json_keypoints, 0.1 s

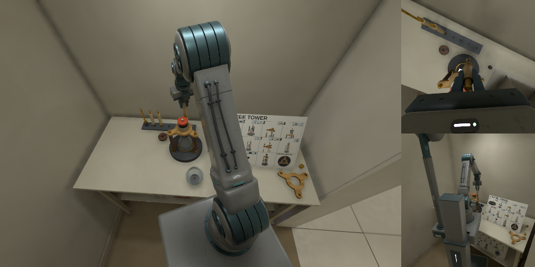R 628 -8 283, 13 1 -99, 10 -99 1, 19. Base. Head -19 52. Camera -5 125 861, 58 -21 -79, -33 -94 0
{"arm": {"points": [612.2, -8.5, 402.2, 626.4, 11.8, 283.2, 630.4, -27.0, 283.4]}, "base": [0.0, 0.0, 0.000], "head": [-0.338, 0.903]}

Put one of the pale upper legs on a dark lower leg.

{"arm": {"points": [612.1, -9.3, 402.2, 625.3, 19.4, 283.1, 631.0, -36.3, 283.5]}}
